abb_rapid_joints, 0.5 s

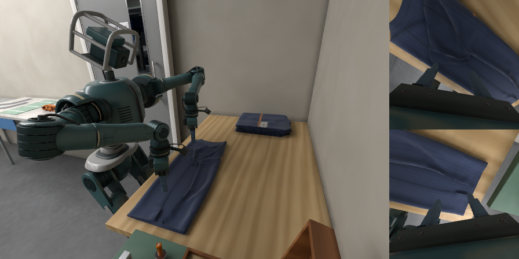R joints 109 51 -116 122 -86 74 38, 376 -198 933, -1 0 -100, 50 -87 0, 62. L joints 104 48 -109 129 -87 78 104, 338 162 939, -1 0 -100, 43 -90 0, 73. Torso joints 388. Base. Camera 731 -698 1402, -37 84 -40, 92 38 -6
T_ROB_R: MoveAbsJ [108.8,50.9,-116.4,122.3,-85.8,74.4,38.2], vmax, fine, tool0;
T_ROB_R: g_MoveTo 61.5;
T_ROB_L: MoveAbsJ [104.4,48.0,-109.1,129.0,-87.0,77.5,104.3], vmax, fine, tool0;
T_ROB_L: g_MoveTo 72.5;
Set_torso [387.7];
Set_base [0.0,0.0,0.0];

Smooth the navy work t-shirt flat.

T_ROB_R: MoveAbsJ [109.5,50.5,-117.7,121.6,-85.6,73.1,38.8], vmax, fine, tool0;
T_ROB_R: g_MoveTo 63.3;
T_ROB_L: MoveAbsJ [104.1,48.7,-109.3,128.6,-87.4,77.4,101.2], vmax, fine, tool0;
Set_torso [385.6];
Set_base [0.2,-0.1,0.0];
